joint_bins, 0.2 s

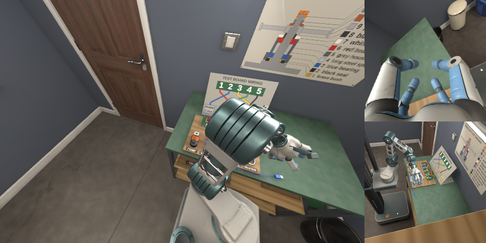R joints -58 86 -4 136 36 12 -149, 371 -201 178, 11 -72 -69, -16 67 -73, 51, tips 0 -35 157, 34 0 158, 0 35 157, -35 0 157. Torso joints 561. Base. Head 20 52. Camera 10 188 706, 58 21 -79, 33 -94 0

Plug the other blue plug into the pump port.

130 129 145 147 134 86 102 81 128 128 128 128 128 128 128 128 128 128 128 128 128 128 128 128 128 128
